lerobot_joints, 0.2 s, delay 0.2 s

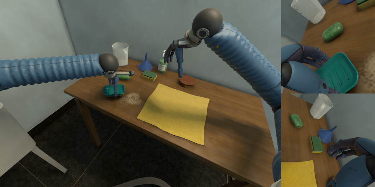R joints 60 62 -28 131 -117 99 -130, 595 -347 975, 0 0 -100, 100 0 0, 116, tips 15 -27 139, 23 111 142, 6 111 142, -11 111 137. L joints 97 24 -93 110 53 -82 84, 694 -74 810, -5 0 -100, -99 9 5, 84, tips 12 -6 147, 23 -106 144, 6 -106 146, -11 -108 141. Torso joints 241. Camera 141 -30 1287, 69 -25 -68, -30 -95 4
{"right_j1.pos": 60.3, "right_j2.pos": 62.5, "right_j3.pos": -28.4, "right_j4.pos": 131.4, "right_j5.pos": -117.3, "right_j6.pos": 99.3, "right_j7.pos": -130.5, "right_grip.pos": 100, "right_thumb_x.pos": 15.0, "right_thumb_y.pos": -27.0, "right_thumb_z.pos": 138.7, "right_index_x.pos": 23.0, "right_index_y.pos": 110.7, "right_index_z.pos": 142.2, "right_middle_x.pos": 6.1, "right_middle_y.pos": 111.0, "right_middle_z.pos": 142.1, "right_ring_x.pos": -10.6, "right_ring_y.pos": 111.5, "right_ring_z.pos": 137.5, "left_j1.pos": 96.7, "left_j2.pos": 24.1, "left_j3.pos": -93.3, "left_j4.pos": 109.6, "left_j5.pos": 53.3, "left_j6.pos": -81.6, "left_j7.pos": 83.9, "left_grip.pos": 72, "left_thumb_x.pos": 11.7, "left_thumb_y.pos": -6.5, "left_thumb_z.pos": 147.1, "left_index_x.pos": 22.9, "left_index_y.pos": -105.8, "left_index_z.pos": 144.0, "left_middle_x.pos": 5.9, "left_middle_y.pos": -105.6, "left_middle_z.pos": 146.4, "left_ring_x.pos": -10.9, "left_ring_y.pos": -107.9, "left_ring_z.pos": 141.2, "t1.pos": 241.4}

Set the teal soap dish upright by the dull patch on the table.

{"right_j1.pos": 60.2, "right_j2.pos": 62.5, "right_j3.pos": -28.4, "right_j4.pos": 131.4, "right_j5.pos": -117.4, "right_j6.pos": 99.2, "right_j7.pos": -130.5, "right_grip.pos": 100, "right_thumb_x.pos": 15.0, "right_thumb_y.pos": -27.0, "right_thumb_z.pos": 138.7, "right_index_x.pos": 23.1, "right_index_y.pos": 110.7, "right_index_z.pos": 142.2, "right_middle_x.pos": 6.1, "right_middle_y.pos": 110.9, "right_middle_z.pos": 142.1, "right_ring_x.pos": -10.6, "right_ring_y.pos": 111.5, "right_ring_z.pos": 137.5, "left_j1.pos": 95.4, "left_j2.pos": 24.2, "left_j3.pos": -94.0, "left_j4.pos": 109.4, "left_j5.pos": 51.8, "left_j6.pos": -80.4, "left_j7.pos": 83.9, "left_grip.pos": 60, "left_thumb_x.pos": 12.3, "left_thumb_y.pos": -21.4, "left_thumb_z.pos": 147.6, "left_index_x.pos": 21.7, "left_index_y.pos": -98.9, "left_index_z.pos": 145.0, "left_middle_x.pos": 6.3, "left_middle_y.pos": -99.6, "left_middle_z.pos": 146.6, "left_ring_x.pos": -10.3, "left_ring_y.pos": -104.1, "left_ring_z.pos": 141.9, "t1.pos": 241.8}
